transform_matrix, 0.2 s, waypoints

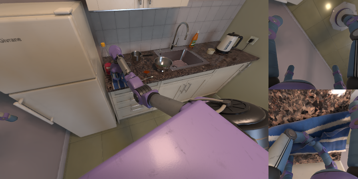R 733 -245 28, 0 0 -100, -41 91 1, 0, tips 0 -6 161, 121 0 176, 1 9 164, -113 0 178. L 444 406 289, 0 0 -100, 0 -100 0, 195, tips 0 110 179, 110 0 179, 0 -110 179, -110 0 179. Camera 88 -39 617, 57 -33 -75, -50 -87 0
right matrix: -0.912 -0.411 -0.002 0.733 -0.411 0.912 0.005 -0.245 0.000 0.005 -1.000 0.028; gripper: 0.000; thumb: 0.000 -0.006 0.161; index: 0.121 0.000 0.176; middle: 0.001 0.009 0.164; ring: -0.113 0.000 0.178
left matrix: 1.000 0.001 0.001 0.444 0.001 -1.000 0.000 0.406 0.001 0.000 -1.000 0.289; gripper: 0.195; thumb: 0.000 0.110 0.179; index: 0.110 0.000 0.179; middle: 0.000 -0.110 0.179; ring: -0.110 0.000 0.179

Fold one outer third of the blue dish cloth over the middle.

right thumb: 0.000 0.007 0.149; index: 0.120 0.000 0.176; middle: 0.000 0.021 0.171; ring: -0.110 0.000 0.179
left matrix: 1.000 0.001 0.001 0.444 0.001 -1.000 0.001 0.406 0.001 -0.001 -1.000 0.289
